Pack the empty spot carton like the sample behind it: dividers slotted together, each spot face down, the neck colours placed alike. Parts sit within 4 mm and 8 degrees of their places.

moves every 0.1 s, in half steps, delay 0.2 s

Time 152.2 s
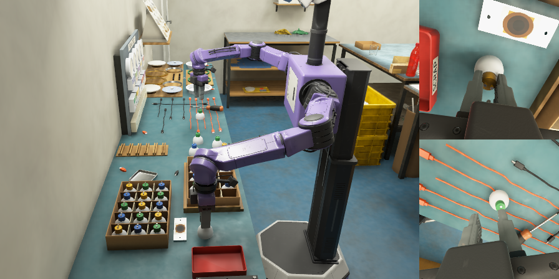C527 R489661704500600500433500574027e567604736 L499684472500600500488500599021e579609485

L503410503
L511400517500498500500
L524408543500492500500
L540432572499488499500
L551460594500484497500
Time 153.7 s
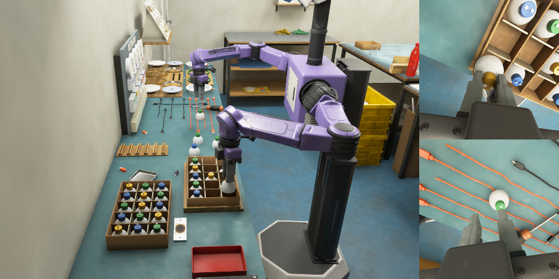C527 R489661704500600500433500574027e567604736 L518665509500600499467501595021e598615481

hold
hold
L501514499
L502530496
L502540496500498500500
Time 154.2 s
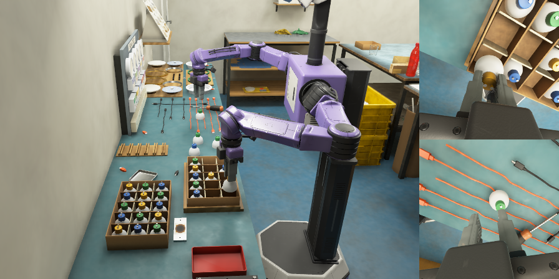C527 R489661704500600500433500574027e567604736 L520666512500600500466500594021e598615481

L500544497
L500548500
L500552500
L499548501
L500540500
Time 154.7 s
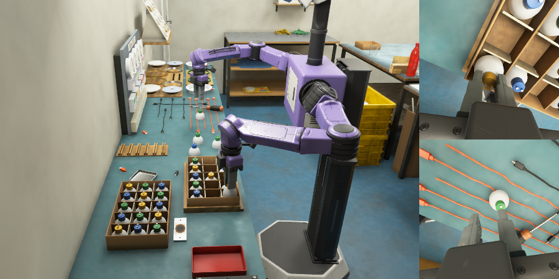C527 R489661704500600500433500574027e567604736 L520675511500600500465500594021e598615481

L499524501
L501512501
hold
hold
L500500500
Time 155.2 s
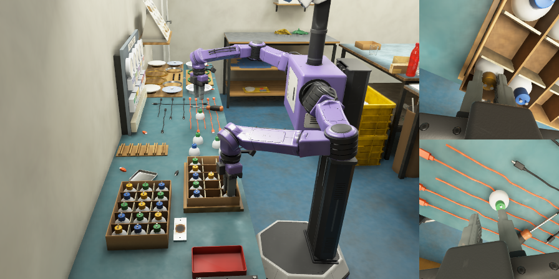C527 R489661704500600500433500574027e567604736 L520681511500600500465500594021e597615481

hold
L500500500500500500510
L500500500500500500506
hold
hold
L500488500
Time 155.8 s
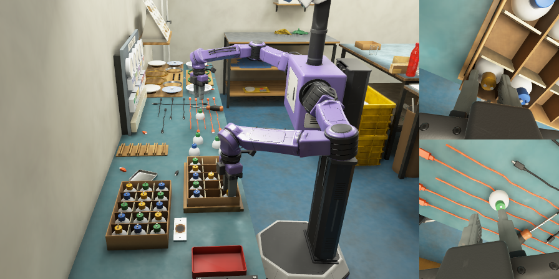C527 R489661704500600500433500574027e567604736 L520681511500600500465500594031e598615481

L500466500
L495442513
L487424536
L476430566
L465454595
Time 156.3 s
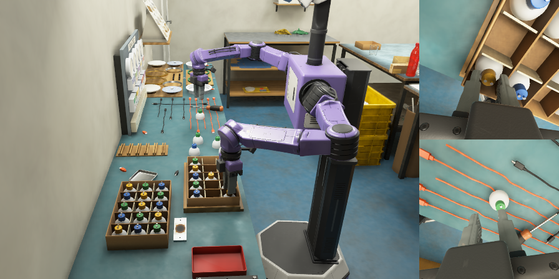C527 R489661704500600500433500574027e567604736 L520677512500600500465500594027e598615481

L457478616
L454494627
L454500630e389446539
L455500631e386456551
L454500633
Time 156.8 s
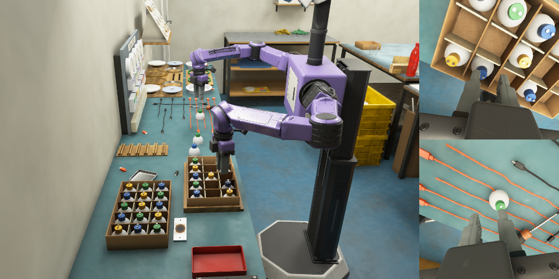C527 R489661704500600500433500574027e567604736 L513668530500600499465501594027e583606484

L454502633
L454502633
L454502633
L454500633e407478594
L452502631e414486598
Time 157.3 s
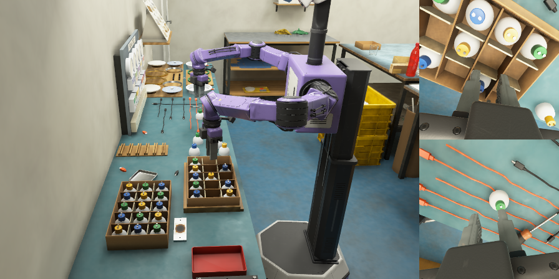C527 R489661704500600500433500574027e567604736 L504668556501600499465501594027e560597496

L451500632e421496603
L451502632
L452500631
L454502630
L457500619e456510609
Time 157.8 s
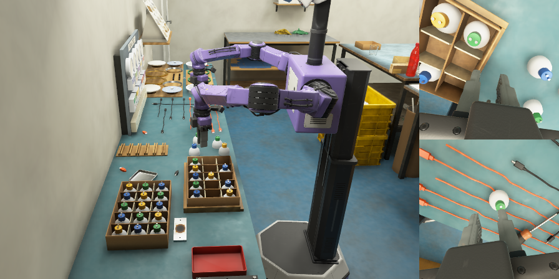C527 R489661704500600500433500574027e567604736 L495668579501600499465501594027e542593517

L463500602
L474500573
L486500540
hold
hold
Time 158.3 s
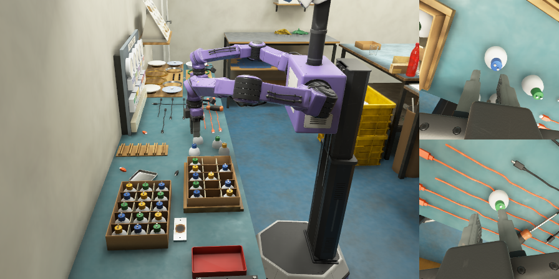C527 R489661704500600500433500574027e567604736 L487668603501600499465501594027e533594538

L497500500
hold
hold
L500518500500500500513
L500538500
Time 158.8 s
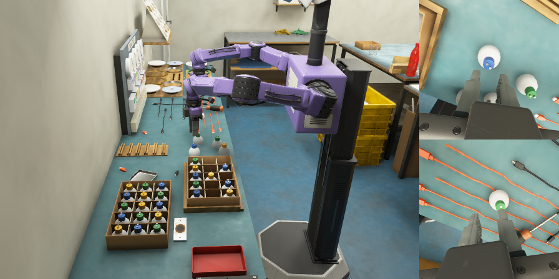C527 R489661704500600500433500574027e567604736 L486668607500600500465500594027e533595540

L500560497e493534501
L500570497
L499568499
L500558500
L501538501
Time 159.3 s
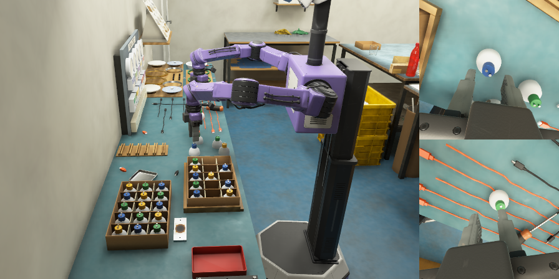C527 R489661704500600500433500574027e567604736 L485675607500600500465500594040e532599541

hold
hold
hold
hold
L501500499501500501477
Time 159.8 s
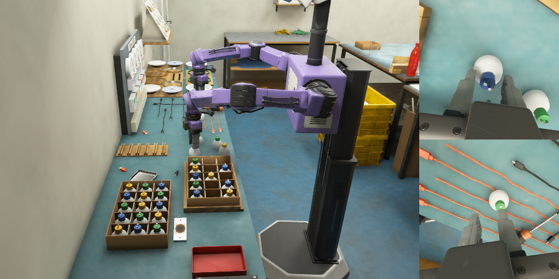C527 R489661704500600500433500574027e567604736 L485684607500600500465500594040e531602542

hold
hold
hold
L500494500
L500474500
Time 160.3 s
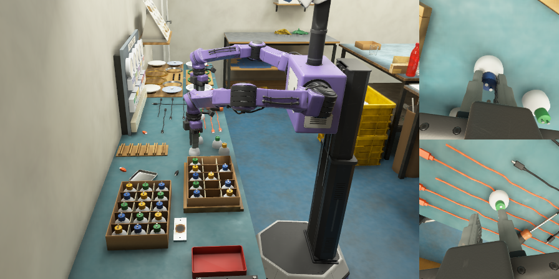C527 R489661704500600500433500574027e567604736 L486684607500600500465500594021e531602541

L500446500e505476493
L502410496e509460486
L506388483499498499500e515448475
L520400454499486499500
L536428421499472499500
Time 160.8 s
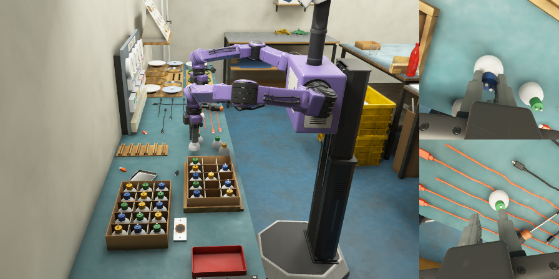C527 R489661704500600500433500574027e567604736 L486675606499600500465499594021e532599540

L550462392500462500500e550460394
L555484373501456499500e560474382
L559502367501454499500e567490381
L559512369500454497500e571498388
L554520388499460499500e566506406
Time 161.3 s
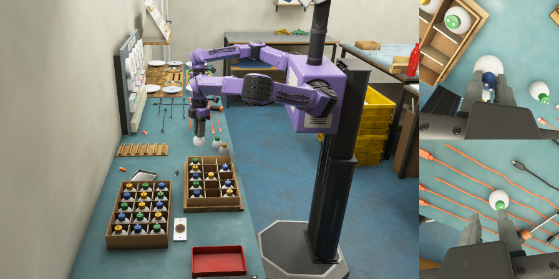C527 R489661704500600500433500574027e567604736 L493663589499600501447499585021e540589524

L543520411499468499500e555510427
L529518443499478499500
L515510469
hold
hold
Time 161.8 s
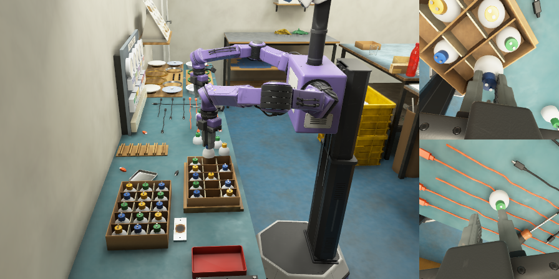C527 R489661704500600500433500574027e567604736 L502666570499600500428499570021e552590506

hold
hold
L500514500
L500530500
L501540501
L501544501
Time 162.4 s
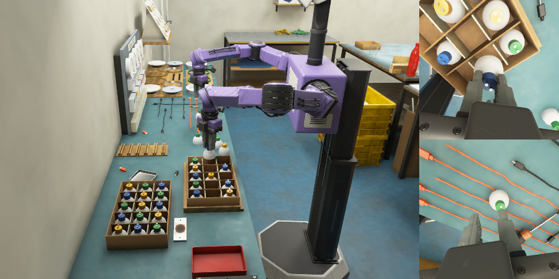C527 R489661704500600500433500574027e567604736 L502667569500600500428500569021e553590505

L500548500
L501552499
L500548497e492526500
L501540499
L500526500
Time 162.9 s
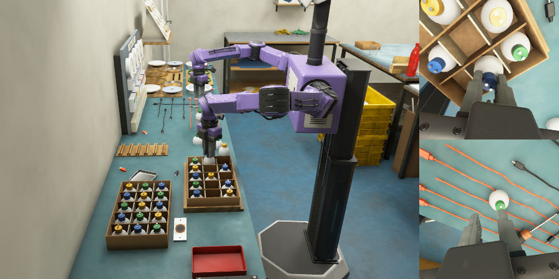C527 R489661704500600500433500574027e567604736 L502675569500600500427500569021e551593506

hold
L500504500
hold
hold
L500500500500500500510
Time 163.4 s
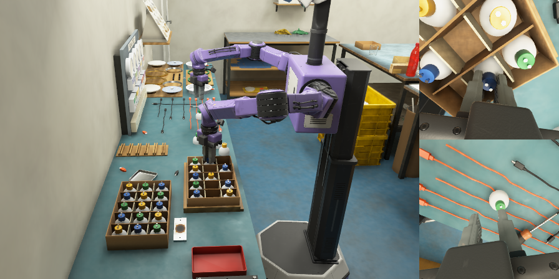C527 R489661704500600500433500574027e567604736 L502681569500600500428500569021e550596506

L500500500500500500506
hold
hold
L500486500
L500462500
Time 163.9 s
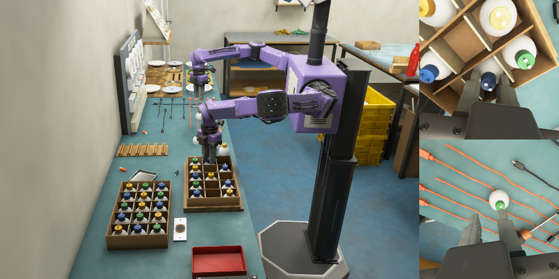C527 R489661704500600500433500574027e567604736 L502681569500600500428500569027e550596506

L505438509500506500500
L512426525500514500500
L520436542500526500500e498474513
L526456558500536500500e486484524
L530478568500544500500e479494527
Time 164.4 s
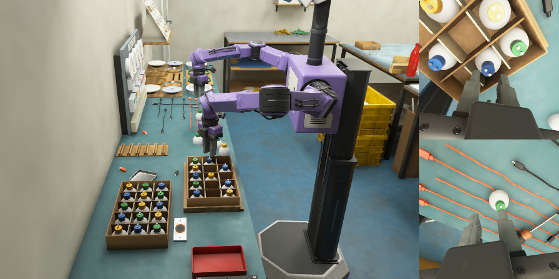C527 R489661704500600500433500574027e567604736 L503672571499600500431500572027e551592506

L534492575500548500500
L534498578500550500500
L536500581500552500500
L536500581500552500500e467502547
L536502581501552499500
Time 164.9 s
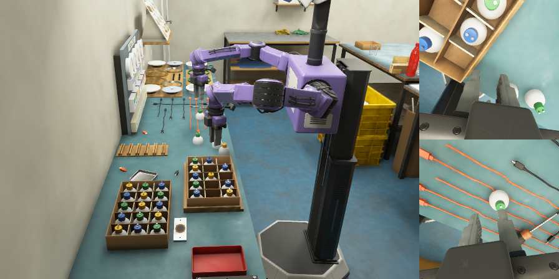C527 R489661704500600500433500574027e567604736 L509668585499600500456500590027e547590512

L535502579501550499500
L535502579501550499500
L532500573500546500500e472506553
L529500563500540500500
L521500543500528500500
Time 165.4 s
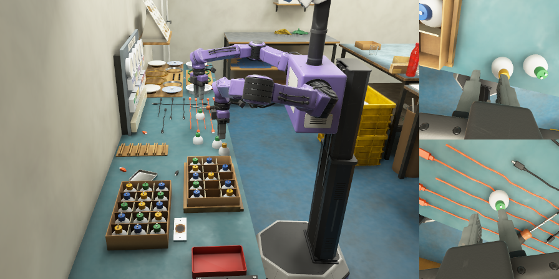C527 R489661704500600500433500574027e567604736 L516669601500600500490500600027e540590522

L512500525
hold
hold
L500500500500502500500
hold
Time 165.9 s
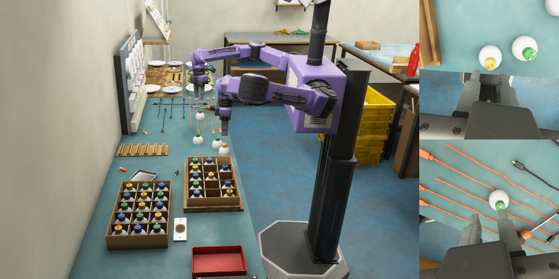C527 R489661704500600500433500574027e567604736 L520669608500600500506500600027e537591529

hold
L500518500500500500513
L500536503
L500558503e488532508
L500570503e487540507
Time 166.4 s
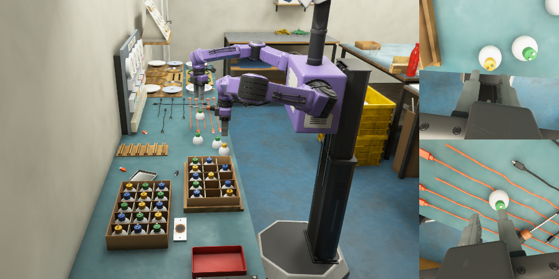C527 R489661704500600500433500574027e567604736 L520669608500600500507500600028e537591529

L500568503
L500558500
L500536500
hold
L500506500
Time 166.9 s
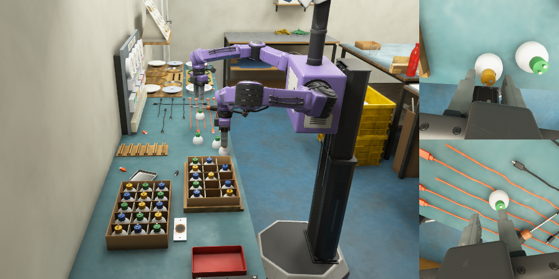C527 R489661704500600500433500574027e567604736 L519681609500600500507500600040e535597531

hold
hold
hold
L500500500500500500477
hold
hold
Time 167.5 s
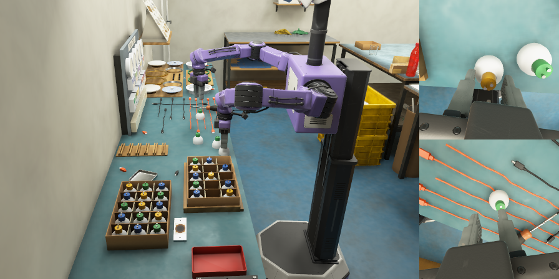C527 R489661704500600500433500574027e567604736 L519684608500600500507500600040e534599532

hold
L500486500
L500462500
L500428497e512466486
L500398492e519452480
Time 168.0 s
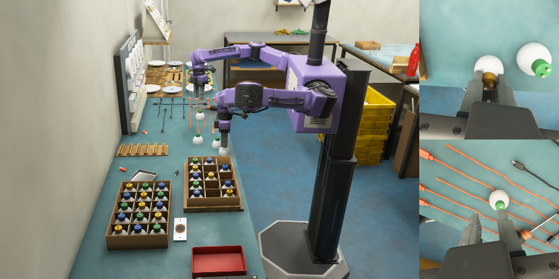C527 R489661704500600500433500574027e567604736 L519683608500600500507500600021e534598532

L501394475500508500500e527454464
L500412453500522500500e532468446
L496444428500534500500e537492428
L494472408500544500500e543510414
L493490395499548499500e549524409
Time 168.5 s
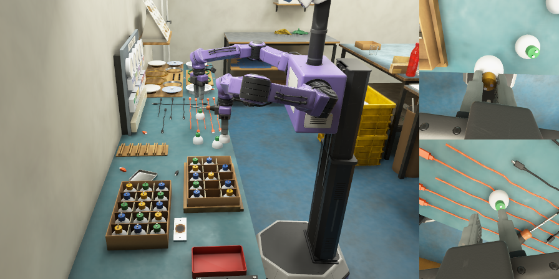C527 R489661704500600500433500574027e567604736 L519665604499600500513500599021e539590526

L494500391499550499500e555530409
L494506391499550499500e559536413
L494514394499550499500
L495518401499546501500
L495520415499540501500
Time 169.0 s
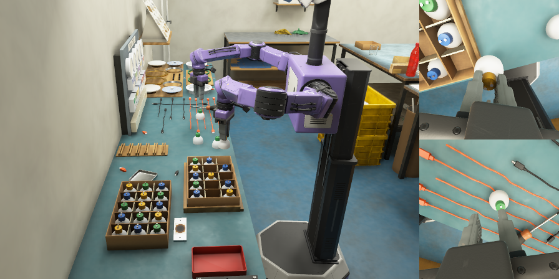C527 R489661704500600500433500574027e567604736 L518663586500600501541499591021e548595508

L498516439499528501500
L499510466499516499500
hold
hold
hold
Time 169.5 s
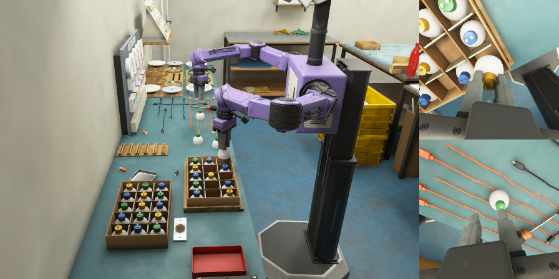C527 R489661704500600500433500574027e567604736 L517666570500600500563500578021e558600497

hold
L501514501
L501528501
L501540501
L501544501e496524498
L500548500
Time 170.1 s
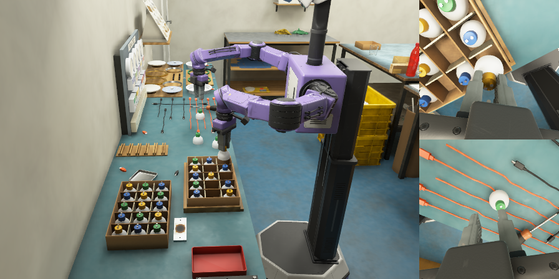C527 R489661704500600500433500574027e567604736 L517668570500600500564500577021e558601497

L499550499
L499548499
L499540499
L500526500
hold
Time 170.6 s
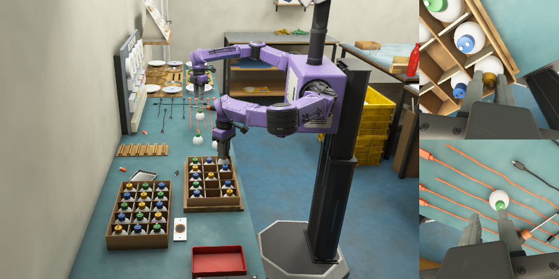C527 R489661704500600500433500574027e567604736 L517678570500600500563500577021e557605498

hold
hold
hold
L500500500500500500510
L500500500500500500506
hold
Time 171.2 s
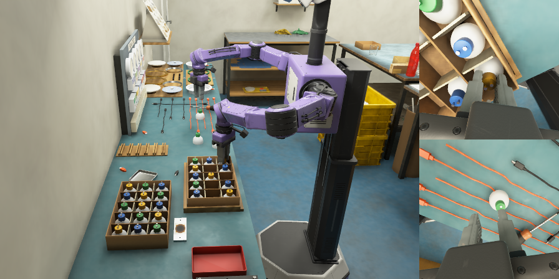C527 R489661704500600500433500574027e567604736 L517681570500600500564500577021e556606498

hold
L500488500
L500466500
L499442514
L499424537
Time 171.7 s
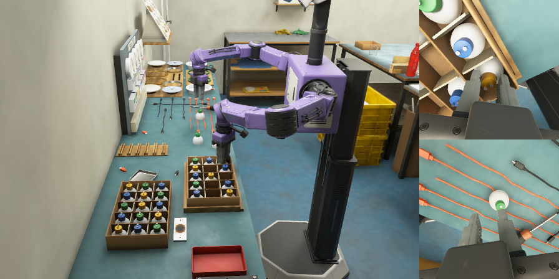C527 R489661704500600500433500574027e567604736 L517681570500600500564500577027e556606498

L496430569e459466544
L492454600e436470570
L489480621e423476593
L488494634e421482606
L489498638e426488615
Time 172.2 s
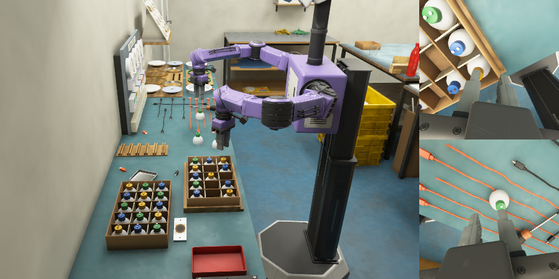C527 R489661704500600500433499574027e567604736 L516669578500600500564500577027e551600503

L489500638e436492616
L492500638501500501500e444498622
L492502636e456498620
L491502626e466502613
L492502606e476504598
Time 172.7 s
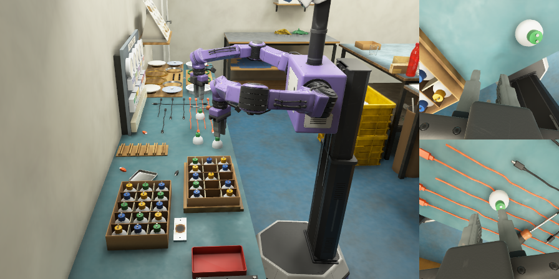C527 R489661704500600500433500574027e567604736 L514668602500600499564500577027e537597527

L494502576
L498500542
L498500518
hold
hold
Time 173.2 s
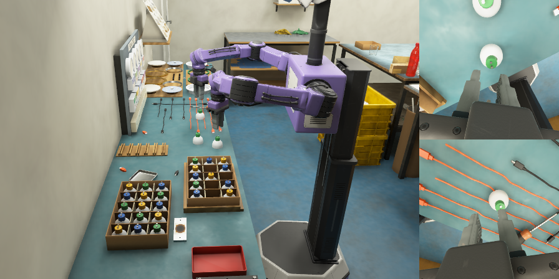C527 R489661704500600500433500574027e567604736 L512668625500600499564500577027e532597545

hold
L500518500500500500513
L501538499
L501560499e494534503
L500570500e494540503
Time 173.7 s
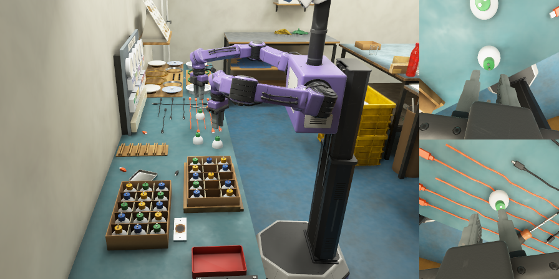C527 R489661704500600500433500574027e567604736 L512669626500600500564500577040e532597546

L500568500e494542505
L500558500
L501536499
L501518499
L500506500
